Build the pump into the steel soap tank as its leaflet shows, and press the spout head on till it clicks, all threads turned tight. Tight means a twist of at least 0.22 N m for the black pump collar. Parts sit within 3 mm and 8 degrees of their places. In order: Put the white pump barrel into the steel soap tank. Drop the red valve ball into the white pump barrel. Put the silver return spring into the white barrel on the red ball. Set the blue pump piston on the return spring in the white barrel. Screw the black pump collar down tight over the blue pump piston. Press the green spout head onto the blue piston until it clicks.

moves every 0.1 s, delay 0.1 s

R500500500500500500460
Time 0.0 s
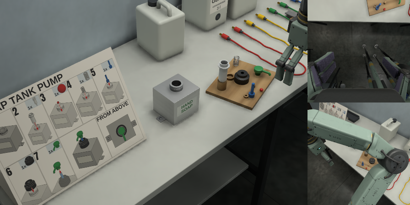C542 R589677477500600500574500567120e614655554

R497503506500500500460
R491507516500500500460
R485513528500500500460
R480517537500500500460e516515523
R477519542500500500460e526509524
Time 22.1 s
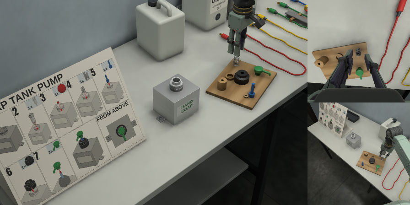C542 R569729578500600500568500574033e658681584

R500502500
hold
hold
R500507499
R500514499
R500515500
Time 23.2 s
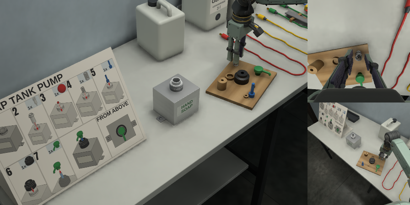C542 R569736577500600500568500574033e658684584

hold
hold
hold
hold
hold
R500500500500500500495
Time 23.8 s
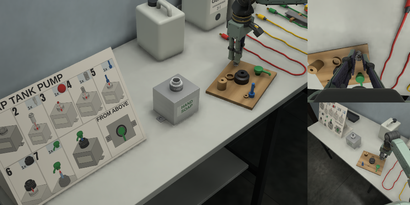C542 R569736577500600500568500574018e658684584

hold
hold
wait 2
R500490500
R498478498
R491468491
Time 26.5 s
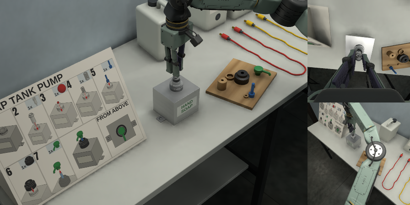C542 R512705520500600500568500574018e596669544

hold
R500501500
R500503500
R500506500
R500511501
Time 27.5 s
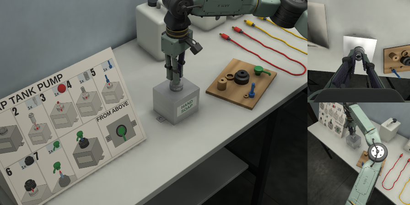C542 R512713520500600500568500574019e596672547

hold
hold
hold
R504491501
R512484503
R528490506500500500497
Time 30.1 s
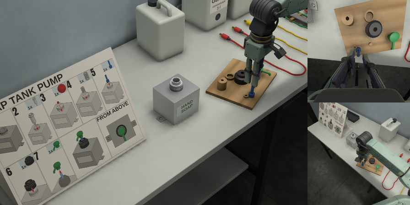C542 R576728533500600500568500574022e651676582

R500516500
R500508499
hold
R500500500
R500500500500500500485
hold
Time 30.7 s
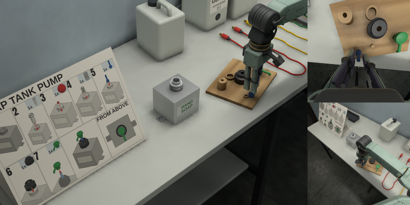C542 R576733533500600500568500574021e651679583

hold
hold
hold
hold
hold
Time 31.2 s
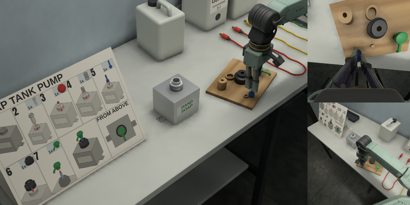C542 R576734533500600500568500574007e651679583

R500500500500500500497
hold
hold
hold
hold
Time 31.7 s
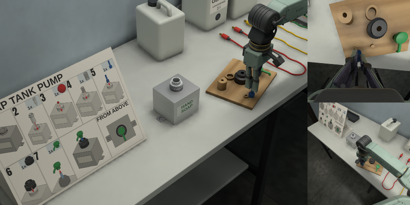C542 R576734533500600500568500574006e651679583

R500490500
R499479500
R493466499
R484459497500499500500
R472463494500498500500
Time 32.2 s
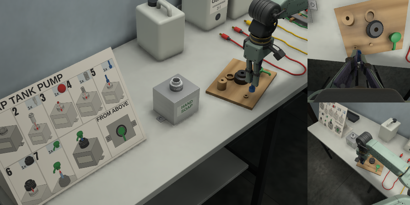C542 R575725533500600500568500574006e650676581

R462470492
R455479490500499500500
R452485490500498500500
R451488490
R451489490501499501500
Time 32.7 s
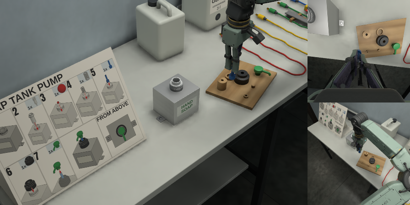C542 R555710529501600499565500576006e631668573

R451489490501498501500
R451488490
R451488490500499501500
R451489490500499502500
R456492491501498501500
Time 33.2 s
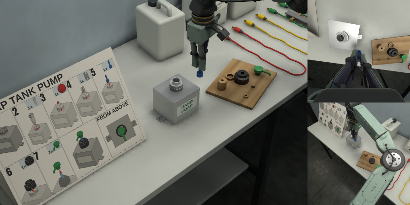C542 R528703523501600499563500577006e608666557

R461495493501498501500
R477503496
R491509499
R499508501
hold
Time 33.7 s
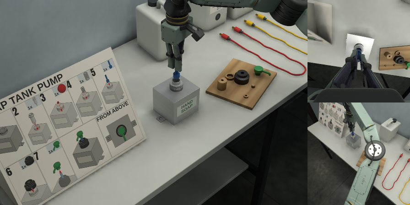C542 R513702520501600500562500579006e596667543

hold
hold
R499503501
R499506501
R500511500
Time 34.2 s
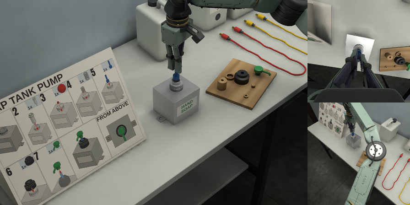C542 R512704520500600500562500579006e596668544

R500513500
R500515501
R500512500500500500510
R500507500
hold
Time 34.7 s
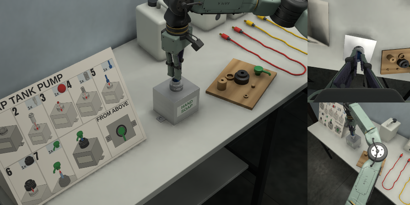C542 R512710520500600500562500579010e596671546

hold
hold
hold
R500487500500500500540
R502475501500500500540
R510471505500499500540
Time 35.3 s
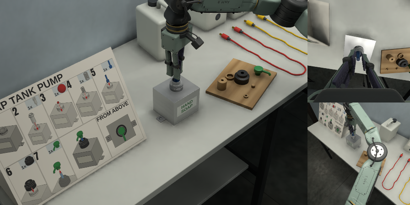C542 R512707521500600500562500579019e596670546

R520475511500499500540
R531487519500499500534
R540499524500498500500
R545504527
R546505527499498499500
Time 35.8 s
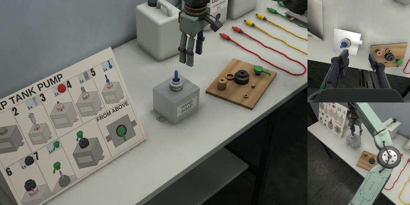C542 R528699529499600500560500580061e607665555

R545505527500498499500e544501531
R545505526500498499500e544501527
R545506526e544503524
R544508526499498499500
R543516526
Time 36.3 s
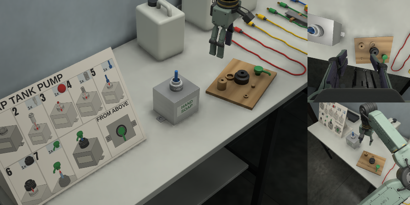C542 R552702543499600500557500582064e631666572

R540524524500498499500
R533534520500498499500
R524540514500498499500
R515543509500498499500
R508541505
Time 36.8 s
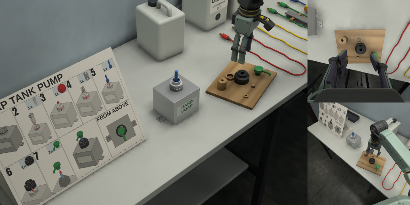C542 R569718554499600500554500584064e652675581

R503530501
R501518500
R500508500
hold
hold
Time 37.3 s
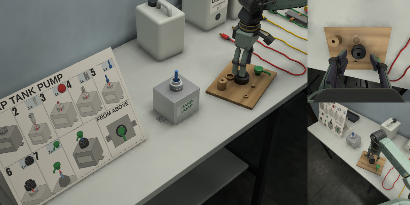C542 R571730554500600500554500584064e655682584

hold
R500507500
R499514501
R500520501
R500521500
R500517500
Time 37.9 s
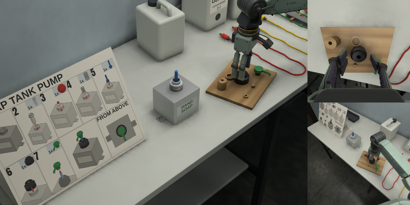C542 R570735555500600500554500584064e655685584

R500510500
R500505500
hold
hold
R500499500500499500482
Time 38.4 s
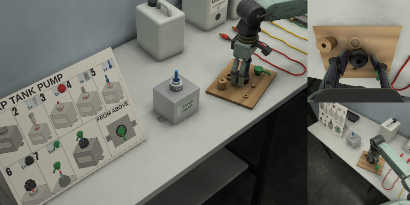C542 R570741555500600500554500584064e655688585

hold
hold
hold
hold
hold
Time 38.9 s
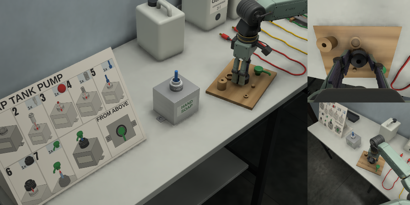C542 R570740555500600500553500585050e655688585

R500500500500500500495
hold
hold
hold
hold
R500489500
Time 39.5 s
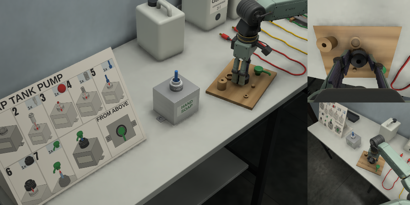C542 R570740555500600500553500585049e655688585

R499477499
R496463497500497500500
R491454495500493500500
R484452491500491500500
R477454486500491500500
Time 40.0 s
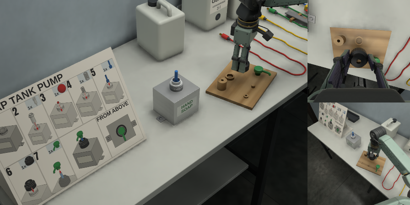C542 R568723553500600500547500588049e653681583

R469463481500492499500
R462469477500491500500
R458477475500491500500
R457482474500491501500
R455486474500492501500
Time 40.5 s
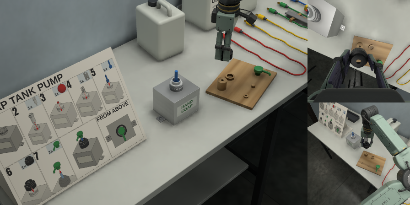C542 R549706542501600499532500595049e632671574

R454488473500492501500
R454489473501491501500
R455489473501491501500
R455488473500491501500
R456491474500491501500
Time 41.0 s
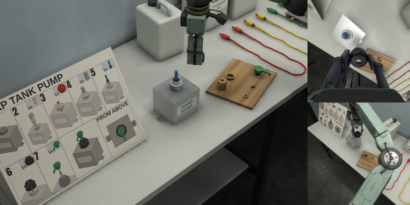C542 R525699527501600499516501599049e608667557

R467507481501492501500
R480523489501493501500
R490525496500495501500
R497518500
R500508500
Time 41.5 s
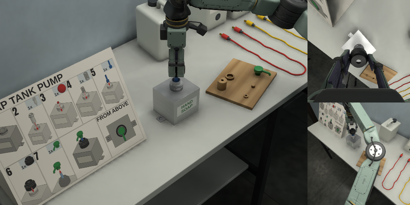C542 R512705520501600500504500600049e595670544

hold
R500500500
hold
R500501500
R500504500500497500500
R500508501500494500500
R500510501500493500500
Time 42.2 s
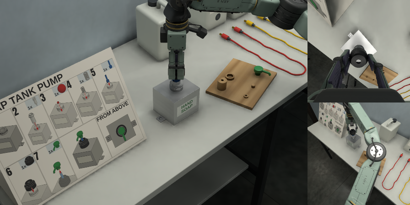C542 R512707520500600500502500600049e595672545

R500511500500493500500
R500514500501493500500
R500516500501493500500
R500513501500495500500
R500508500
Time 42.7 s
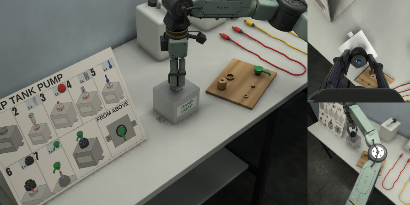C542 R512714520500600501489500599049e595675547

R500504500
hold
hold
hold
R500501500
R500503500500504500500
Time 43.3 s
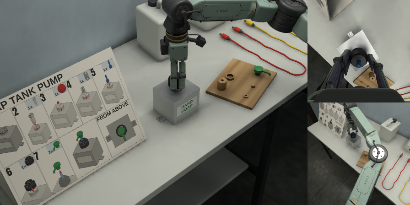C542 R512716520500600500487500599049e596676548

R500503500500523500500
R500501500500544500500
R500501500500553500500
R500501500500556500500
R500501500500556500500
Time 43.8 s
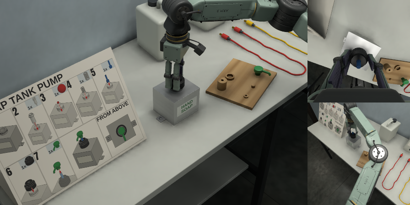C542 R512717520500600500557500582049e596675548

R499501500500556500500
R499501500500556500500
R499501500500556500500
R499501500500556500500
R499501500500556500500
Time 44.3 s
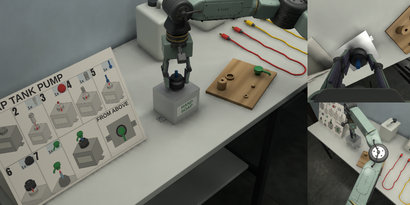C542 R513717520500600499600500504049e597673548

R499501500500556500500
R498501500500556500500e502490497
R498501500500556500500
R498501500500556500500
R498501500500555500500
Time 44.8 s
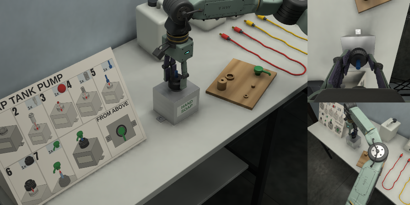C542 R513717520500600500546500411049e598668547

R498501501500556500500
R498501501500555500500
R498501501500556500500
R498501501500555500500e500500500
R498501501501555500500
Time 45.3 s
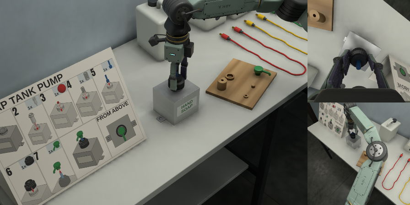C542 R513717520500600500457500410049e599665546

R499501501501555500500
R499501501501556501500e500503502
R499501501501555500500
R499501501500556500500
R499501501500555500500e500500500
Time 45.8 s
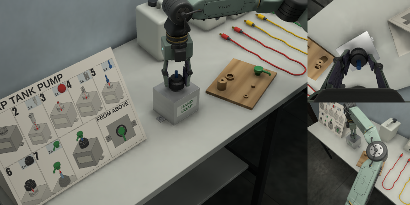C542 R513717520500600500401500490049e598666546

R499501501500556500500e499504501
R499501501500557500500
R500501501500552500500
R500501501500533500500
hold
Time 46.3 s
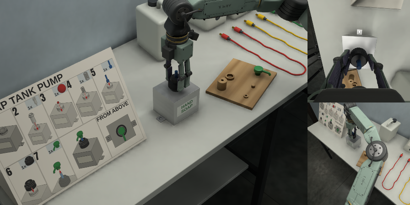C542 R512717520500600500438500578049e599664545

hold
hold
R500501501500494500510
R500501501500486500509
R500500500500469500500
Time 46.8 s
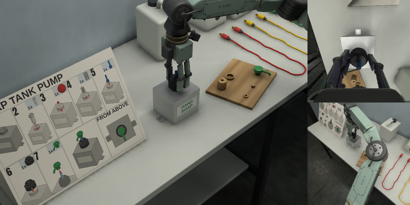C542 R512718520500600500434500575054e599664545

R500499499500452500500
R500499499500444500500
R499500500500445500500
R500501500500444500500
R500500500500444500500
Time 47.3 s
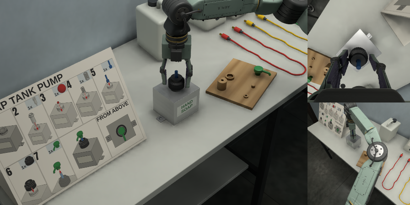C542 R512717520500600500400500496058e598668546

R500500500500444500500
R500500500500444501500
R500500500500444501500
R500500500500444500500
R500500500500445500500
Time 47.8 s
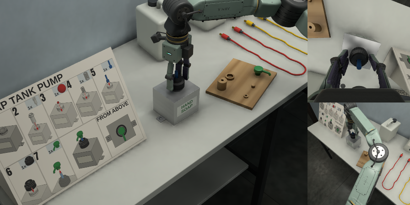C542 R512717520500600500453500412058e597671548

R500500500500444500500
R500501500500445500500
R500501500500444500500
R500500500500444500500
R500499500500445500500
